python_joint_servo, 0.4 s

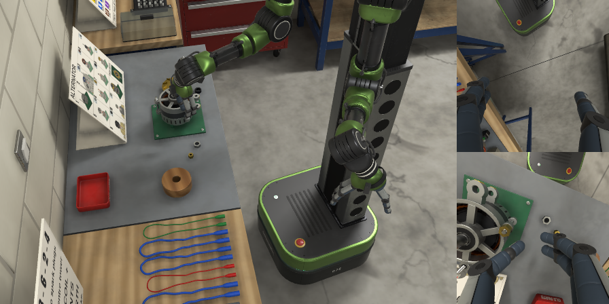R joints -15 10 81 -37 -91 -90, 526 -163 150, -1 5 -100, -25 97 5, 24, tips 0 -21 146, 12 20 146, -12 20 147. L joints 52 -14 124 -42 -106 -101, 199 481 256, 0 0 -100, -81 59 0, 126, tips 0 75 145, 12 -74 147, -12 -74 147. Torso joints 832. Base. Camera 798 1129 1439, -20 -62 -76, -94 34 -3
right.servo_j([-0.260, 0.173, 1.410, -0.647, -1.582, -1.567])
right.gripper.move(0.024)
right.move_thumb(0.000, -0.021, 0.146)
right.move_index(0.012, 0.020, 0.146)
right.move_middle(-0.012, 0.020, 0.147)
left.servo_j([0.899, -0.250, 2.162, -0.730, -1.857, -1.764])
left.gripper.move(0.126)
left.move_thumb(0.000, 0.075, 0.145)
left.move_index(0.012, -0.074, 0.147)
left.move_middle(-0.012, -0.074, 0.147)
torso.move(0.832)
base.move(0.000, 0.000, 0.000)

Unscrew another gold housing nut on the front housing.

right.servo_j([-0.173, 0.174, 1.439, -0.639, -1.742, -1.412])
right.move_thumb(0.000, -0.021, 0.145)
right.move_middle(-0.012, 0.020, 0.146)
